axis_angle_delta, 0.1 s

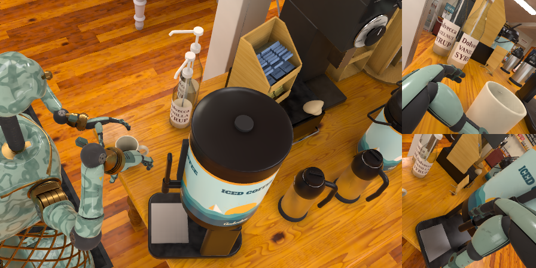R 272 -261 1263, 0 0 -100, 100 0 0, 81, tips 13 -10 103, 18 89 104, 3 90 105. L 373 39 954, 25 -93 -26, -97 -26 0, 81, tips 13 20 98, 18 -99 98, 3 -99 100. Camera -2 -795 2337, 39 42 -82, 84 -52 13

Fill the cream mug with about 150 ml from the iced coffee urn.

right position: 0.1 -0.1 0.0; rotation: 0.71 0.68 -0.20 0.1
left position: 0.9 -3.3 -0.8; rotation: 0.94 0.18 0.27 0.1; thumb: 0.0 -0.3 0.2; index: 0.0 0.3 0.2; middle: 0.0 0.5 0.3
